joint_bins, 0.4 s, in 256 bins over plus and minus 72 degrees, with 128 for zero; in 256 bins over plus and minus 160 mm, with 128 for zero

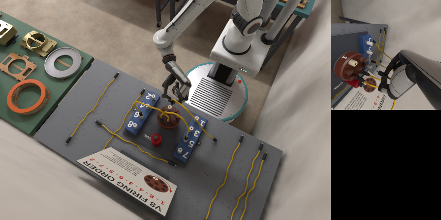R joints 38 18 116 -82 -82 -5, 628 -138 241, 88 9 -46, -16 98 -11, 1, tips 30 49 154, 26 79 157, 9 64 88, -15 61 79, -31 60 72. Torso joints 564. Base. Camera 977 26 1129, -32 -18 -93, -48 88 -1

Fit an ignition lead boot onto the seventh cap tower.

135 156 104 132 114 134 0 128 128 128 128 128 128 128 128 128 128 128 128 128 128 128 128 128 128 128
